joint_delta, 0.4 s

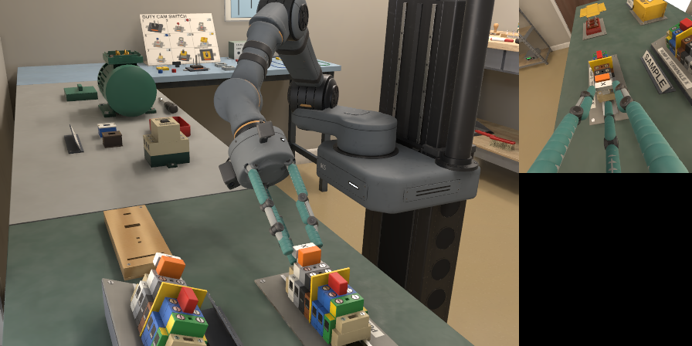R joints 64 -106 40 94 75 44 20, 430 369 68, 0 82 -57, 86 29 41, 40. Torso joints 576. Base. Camera 756 975 437, -37 -86 -35, -92 40 1

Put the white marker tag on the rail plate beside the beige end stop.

R487507515498495482510488 B500500500
